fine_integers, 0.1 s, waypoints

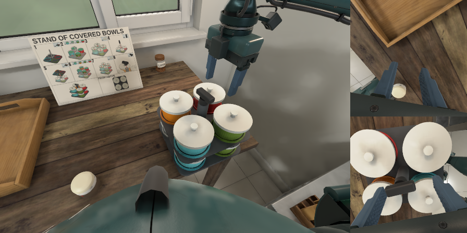R 414 -162 270, 1 0 -100, -92 -40 -1, 76. L 373 430 247, 0 0 -100, 87 -48 0, 36. Base. Camera 108 -8 487, 67 -7 -74, -11 -99 0
41407,-16229,27018,-26264,17173,-59,7626,37309,42982,24706,27058,15941,-9,3633,0,0,0

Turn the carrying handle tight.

37896,-24792,28131,-26289,17171,-24,7626,37306,42952,24728,26987,15904,-106,3633,33,2,-4
